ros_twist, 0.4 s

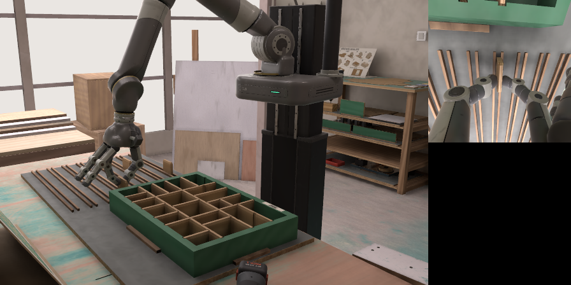R 589 -168 64, 10 -2 -99, 97 -20 11, 2, tips 0 -14 175, 30 119 161, 0 11 177, -30 120 161. Base. Camera 1335 906 502, -71 -66 -25, -68 73 0

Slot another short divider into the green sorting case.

twist: {linear: {x: 0.000, y: 0.010, z: 0.151}, angular: {x: 0.00, y: 0.00, z: -0.02}}
gripper: {position: 0.000}
thumb: {thumb_x: 0.000, thumb_y: 0.000, thumb_z: 0.000}
index: {index_x: 0.000, index_y: -0.027, index_z: 0.017}
middle: {middle_x: 0.000, middle_y: 0.000, middle_z: 0.000}
ring: {ring_x: 0.000, ring_y: -0.023, ring_z: 0.014}
cmd_vel: {linear: {x: 0.000, y: 0.000}, angular: {z: 0.000}}
